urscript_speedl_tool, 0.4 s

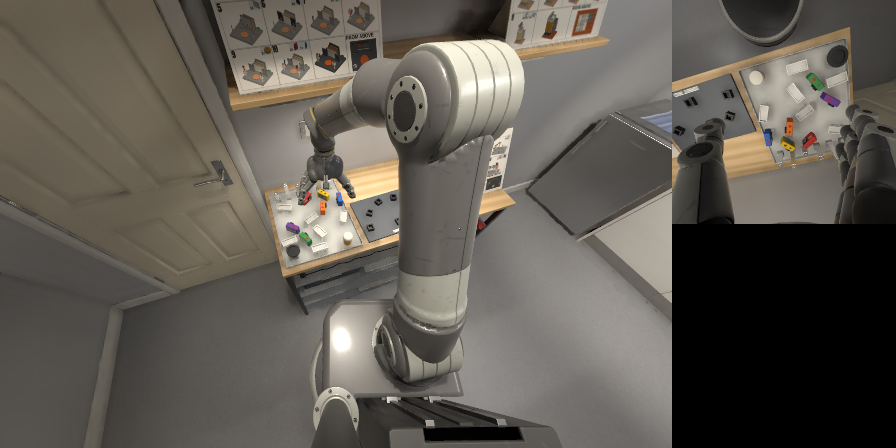R -34 614 532, 0 100 0, -100 0 -1, 152, tips 0 -92 176, 30 90 178, 0 90 178, -30 90 178. Base. Camera 896, 0 84 55, 100 0 0

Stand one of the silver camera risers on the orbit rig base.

speedl(in_tool([0.001, 0.002, 0.001, 0.00, 0.00, 0.00]), a=5)
rq_move(0)
set_thumb([0.000, 0.000, 0.000])
set_index([0.000, 0.000, 0.000])
set_middle([0.000, 0.000, 0.000])
set_ring([0.000, 0.000, 0.000])
set_base([0.083, 0.009, 0.534])
